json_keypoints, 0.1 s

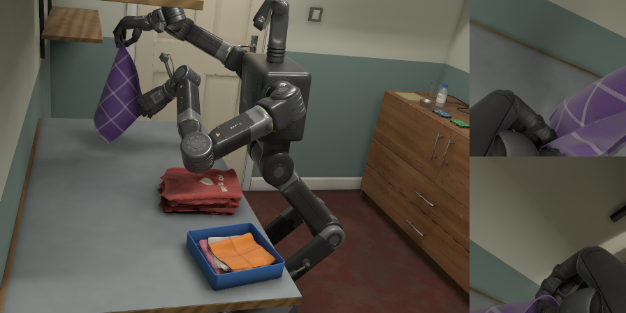R 523 -153 396, 33 -31 -89, 90 -18 39, 0, tips 16 45 121, 22 57 125, 4 55 124, -13 53 122, -27 54 109. L 446 -72 206, 16 -79 -60, -84 -43 34, 0, tips 15 -40 125, 22 -51 126, 4 -49 126, -13 -47 122, -28 -49 110. Base. Camera 593 1613 784, -26 -88 -40, -96 23 13
{"right": {"points": [483.9, -115.9, 502.9, 514.4, -151.5, 392.0, 532.4, -155.1, 399.9], "thumb": [15.9, 45.1, 121.1], "index": [21.7, 56.7, 125.1], "middle": [4.1, 55.2, 123.6], "ring": [-12.5, 52.7, 121.8], "little": [-27.1, 54.4, 109.2]}, "left": {"points": [426.8, 22.8, 277.4, 437.5, -76.0, 209.4, 454.3, -67.5, 202.6], "thumb": [14.8, -40.2, 125.1], "index": [22.3, -50.8, 125.8], "middle": [4.2, -48.5, 126.3], "ring": [-12.9, -46.8, 121.7], "little": [-27.6, -48.7, 109.7]}, "base": [0.0, 0.0, 0.000]}

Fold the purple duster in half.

{"right": {"points": [483.6, -126.6, 502.4, 515.0, -158.4, 390.6, 533.3, -161.0, 398.3], "thumb": [17.3, 55.1, 116.9], "index": [20.0, 46.9, 121.6], "middle": [4.3, 53.4, 122.7], "ring": [-12.6, 52.6, 121.8], "little": [-27.2, 54.3, 109.2]}, "left": {"points": [439.2, 29.0, 286.6, 441.0, -68.1, 215.4, 458.7, -61.1, 209.2], "thumb": [17.6, -63.8, 115.4], "index": [19.8, -38.0, 120.5], "middle": [4.7, -41.4, 122.5], "little": [-27.5, -48.7, 109.7]}, "base": [0.0, 0.1, 0.000]}
